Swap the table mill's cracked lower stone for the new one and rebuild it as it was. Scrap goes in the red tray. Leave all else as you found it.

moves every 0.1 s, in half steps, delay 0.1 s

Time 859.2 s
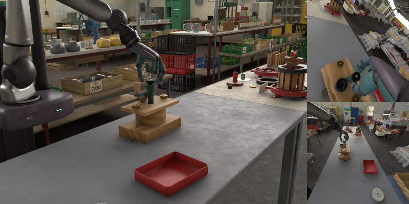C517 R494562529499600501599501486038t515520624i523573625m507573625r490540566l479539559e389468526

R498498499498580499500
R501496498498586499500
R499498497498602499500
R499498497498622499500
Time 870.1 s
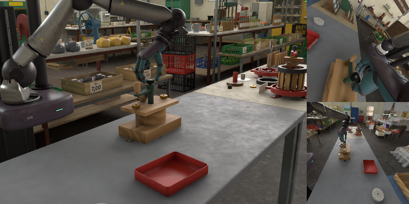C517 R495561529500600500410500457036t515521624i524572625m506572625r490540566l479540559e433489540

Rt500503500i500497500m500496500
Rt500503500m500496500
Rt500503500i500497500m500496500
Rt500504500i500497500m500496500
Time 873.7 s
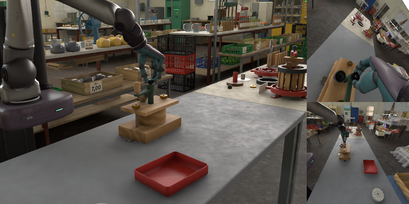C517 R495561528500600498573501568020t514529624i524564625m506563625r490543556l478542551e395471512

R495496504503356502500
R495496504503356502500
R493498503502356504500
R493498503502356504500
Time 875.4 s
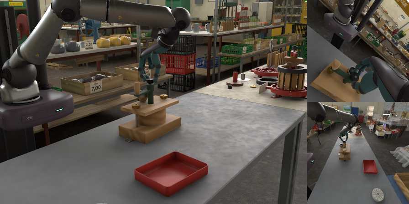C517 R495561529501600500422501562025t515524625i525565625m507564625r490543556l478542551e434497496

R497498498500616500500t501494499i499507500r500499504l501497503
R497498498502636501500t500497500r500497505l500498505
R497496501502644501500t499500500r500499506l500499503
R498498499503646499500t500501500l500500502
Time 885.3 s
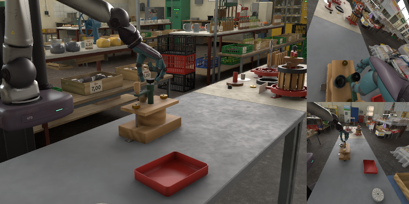C517 R495561529498600500598502518038t515520624i524573625m506573625r490540566l479539559e391469519

R497496501501568498500
R500496500500570500500
R498498499500576500500
R500498500498582499500
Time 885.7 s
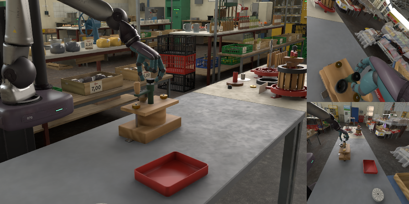C517 R494561529499600501597501476038t515520624i524573625m506573625r490540566l478539560e389468526

R499496497498586499500
R499498497498600499500
R499498497498620499500
R500500500498636499500
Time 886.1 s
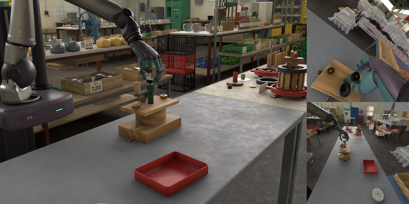C517 R495561529499600501569501428038t515520624i524573625m506573625r490540566l478539560e394469530

R499500502498642499500
R497500501500644500500
R496500500499644502500
R496500500501644503500
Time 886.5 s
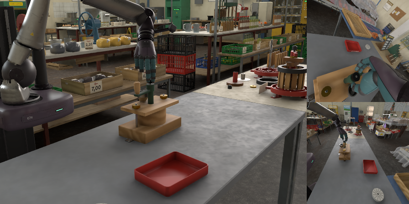C517 R495560529501600500490500400038t515520624i524573625m506573625r490540566l478539560e412475536

R496502502502642501500
R497502501502624501500
R497500501502600501500
R496500500503564502500
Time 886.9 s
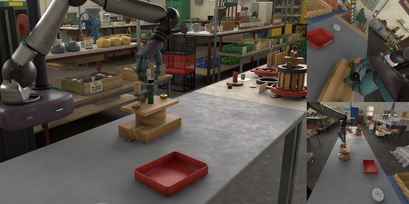C517 R495561529501600499421500439038t515520624i524573625m506573625r490540566l478539560e429485540

hold
R496500500502510501500
hold
hold
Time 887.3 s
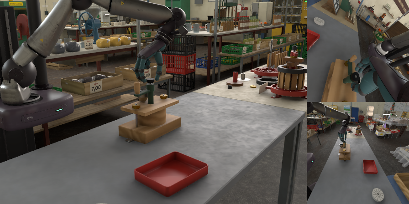C517 R495561529500600500410500456038t515520624i524573625m506573625r490540566l478539560e433489539

Rt500502500i500498500m500499500
Rt500504500i500495500m500496500
Rt500504500
Rt500504500i500495500m500496500
Rt500503500i500495500m500496500
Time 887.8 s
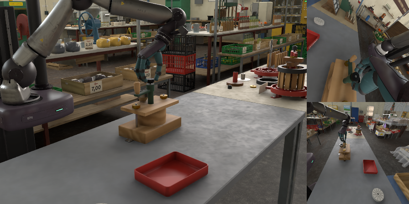C517 R495561529500600500410500456030t515524624i524569625m506570625r490540566l478539560e433489539

Rt500503500i500495500m500496500
Rt500504500i500499500m500496500
Rt500499500m500496500
Rm500496500
Rt500508498i499494499m500498499l500500499
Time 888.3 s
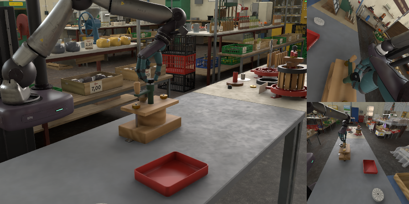C517 R495561529500600500410500456026t515525624i524566626m506565625r490540566l478539560e433489539

Rt501519495i499489497m499493497r500500497l501500498
Rt502521494i499489497m499492496l501501497
Rm500491496r500500497
R497498501501484498500t501520494i498489496r500500497l501500497
R497498501501460498500r500500497l501500498
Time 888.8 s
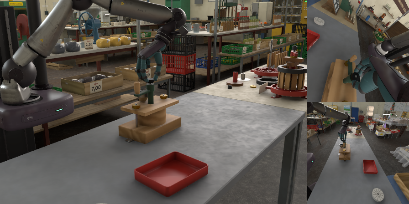C517 R495561529500600500410500456022t516528624i524564625m506564625r490540563l479540557e433489539

R497498501501424498500t501521494i498488497r500500497l500500498
R497498501500392500500t501523493i498487496m499489496r500500497l500500498
R498498499500368500500t502525491i498486495m499488495l500500498
R498498499498358499500t502526491i498485495r500501497l500501498e406440479
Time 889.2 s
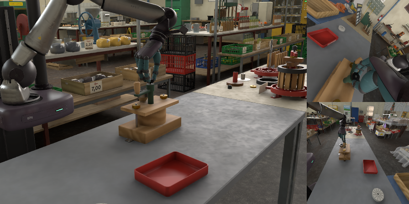C517 R495561529500600501441501419021t516528624i524564625m506564625r490540559l479539554e427484540

R498498499498356499500
R497498501498356499500l500501499
R499498502498356499500t502527490r499501499l500501499
R497498501500356500500
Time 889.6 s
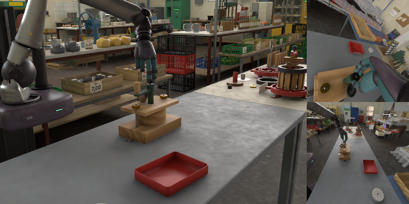C517 R495561529499600501524501403021t515528624i524563625m506564625r490541557l478541552e410474535

R497498501501370498500
R497498501499388497500t503526490r500502499
R496498502501404498500
R498498503501414498500
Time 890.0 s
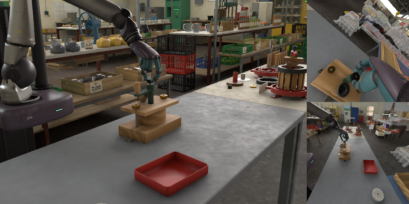C517 R495561529499600500585501447020t515529624i525564625m506564625r490543556l478541551e393469529

R499498502501422498500
R499498502501428498500
R499498502501432498500e501502463
R497498501502432501500
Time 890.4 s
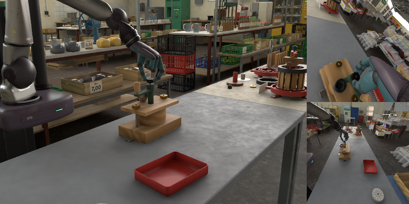C517 R495561529499600499600501492020t514529624i524564625m506565625r490543556l478541551e389468525

R497498501502426501500
R499498502501422498500
R499498502501418498500
R499498502501402498500
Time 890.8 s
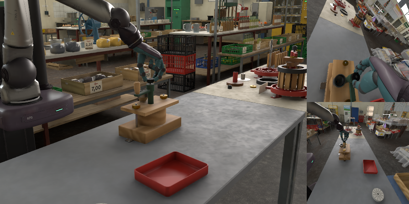C517 R495561529499600499593501536020t514528624i524563625m506564625r490543556l478541551e391469517

R499498502502380501500e568542401
R499496502503364499500t505527490
R498498503503358499500
R496498502501356498500
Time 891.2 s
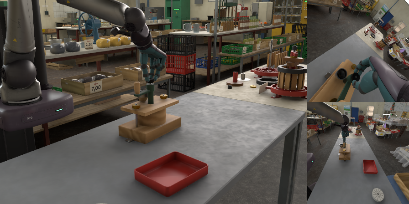C517 R495561529499600499555501583021t514527624i524563625m506564624r490543556l478541551e401475501

R496498502500356500500
R497498501499356502500
R497498501499358502500
R497500501497374501500
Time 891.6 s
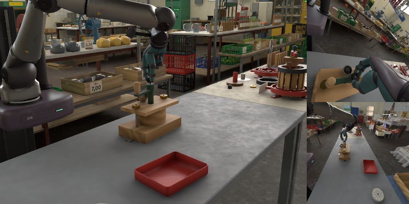C517 R495560529501600501461500592021t516527624i524563625m506563624r490543556l478541551e421490490

R497500501497400501500
R497496501497436501500
R497492501497468501500
R497492501
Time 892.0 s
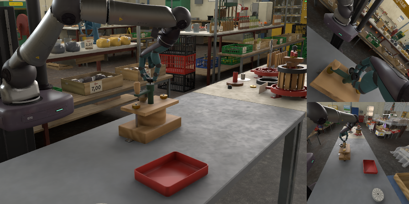C517 R495560529501600501419500559021t516527624i525563625m506563624r490543556l478541551e434500493

hold
hold
hold
R497486501500504500500t502525492m500491497l500501500
R497472501500508500500t501521494i497489497m500493498
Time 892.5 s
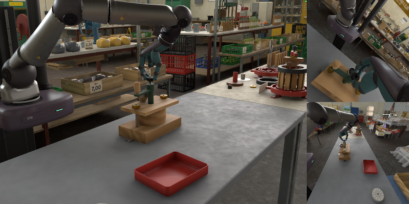C517 R495559529500600500417500555020t516528624i525563625m506563624r490543556l478541551e435500495

R497460505500512500500t501519495i497491497m500494498
R498458515500518500500t501516496m500494498
R503466541500538500500t501515496i499491497m500494498
R506482571500562500500t501514496i499492497m500495498
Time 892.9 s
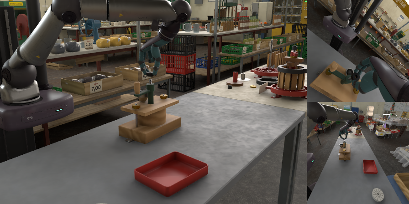C517 R495554530500600500420500560022t515527624i523564625m506564625r490544556l478542551e434498495

R511510602500586500500t502513496
R513538619501602498500i498493498m500496498
R514564625501606498500t501512497
R513580622501604498500i499493498
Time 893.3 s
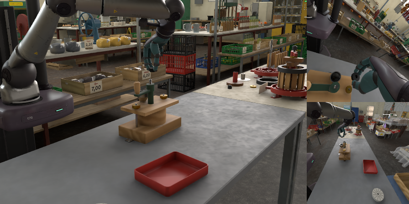C517 R497555546500600499455501589022t515527624i523564625m506564625r490544556l478542551e429492497

R513596615501598498500m500496499
R511606607501592498500
R509618594501582498500
R508624581500570496500
